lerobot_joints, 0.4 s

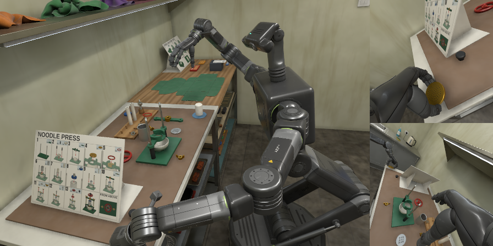R joints 126 69 -70 108 111 -75 7, 439 -237 385, 22 19 -96, 71 64 29, 96, tips 15 -12 123, 21 106 124, 4 106 125, -13 107 122, -28 104 102. L joints 93 63 -90 54 117 -56 -31, 602 505 40, -5 -16 -99, -96 26 0, 53, tips 14 -11 124, 24 -79 125, 6 -78 125, -10 -43 56, -22 -42 51. Torso joints 186. Base. Camera 352 997 736, 8 -87 -48, -99 -4 -10
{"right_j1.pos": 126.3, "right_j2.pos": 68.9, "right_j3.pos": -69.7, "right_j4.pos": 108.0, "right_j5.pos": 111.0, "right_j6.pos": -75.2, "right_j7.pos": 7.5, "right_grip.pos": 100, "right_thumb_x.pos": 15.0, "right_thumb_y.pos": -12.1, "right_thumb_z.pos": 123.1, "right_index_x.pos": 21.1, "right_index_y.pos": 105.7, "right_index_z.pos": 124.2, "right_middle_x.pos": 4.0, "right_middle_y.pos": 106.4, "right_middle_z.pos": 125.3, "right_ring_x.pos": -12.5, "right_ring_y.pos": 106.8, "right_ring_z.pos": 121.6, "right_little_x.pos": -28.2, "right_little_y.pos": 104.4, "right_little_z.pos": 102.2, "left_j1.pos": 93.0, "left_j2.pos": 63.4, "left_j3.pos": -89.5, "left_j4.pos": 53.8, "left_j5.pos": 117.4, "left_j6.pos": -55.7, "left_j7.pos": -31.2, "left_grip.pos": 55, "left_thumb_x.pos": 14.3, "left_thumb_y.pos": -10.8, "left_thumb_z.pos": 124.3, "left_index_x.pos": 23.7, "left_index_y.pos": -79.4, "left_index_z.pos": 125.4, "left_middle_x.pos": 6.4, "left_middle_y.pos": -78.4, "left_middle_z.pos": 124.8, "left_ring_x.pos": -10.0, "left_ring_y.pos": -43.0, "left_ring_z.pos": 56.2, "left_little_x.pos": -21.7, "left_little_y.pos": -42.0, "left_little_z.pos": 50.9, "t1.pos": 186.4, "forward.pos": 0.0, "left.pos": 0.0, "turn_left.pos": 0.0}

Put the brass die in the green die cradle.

{"right_j1.pos": 125.9, "right_j2.pos": 69.0, "right_j3.pos": -69.9, "right_j4.pos": 108.2, "right_j5.pos": 110.8, "right_j6.pos": -74.8, "right_j7.pos": 7.3, "right_grip.pos": 100, "right_thumb_x.pos": 14.9, "right_thumb_y.pos": -12.0, "right_thumb_z.pos": 123.1, "right_index_x.pos": 21.1, "right_index_y.pos": 105.6, "right_index_z.pos": 124.3, "right_middle_x.pos": 3.9, "right_middle_y.pos": 106.3, "right_middle_z.pos": 125.3, "right_ring_x.pos": -12.6, "right_ring_y.pos": 106.7, "right_ring_z.pos": 121.6, "right_little_x.pos": -28.2, "right_little_y.pos": 104.3, "right_little_z.pos": 102.2, "left_j1.pos": 99.9, "left_j2.pos": 67.9, "left_j3.pos": -94.1, "left_j4.pos": 75.9, "left_j5.pos": 106.3, "left_j6.pos": -51.8, "left_j7.pos": -9.8, "left_grip.pos": 40, "left_thumb_x.pos": 15.3, "left_thumb_y.pos": -24.8, "left_thumb_z.pos": 123.3, "left_index_x.pos": 23.0, "left_index_y.pos": -72.7, "left_index_z.pos": 124.5, "left_middle_x.pos": 6.4, "left_middle_y.pos": -72.4, "left_middle_z.pos": 123.8, "left_ring_x.pos": -10.1, "left_ring_y.pos": -43.4, "left_ring_z.pos": 56.1, "left_little_x.pos": -20.9, "left_little_y.pos": -41.2, "left_little_z.pos": 51.6, "t1.pos": 188.2, "forward.pos": 0.0, "left.pos": -0.1, "turn_left.pos": 0.0}
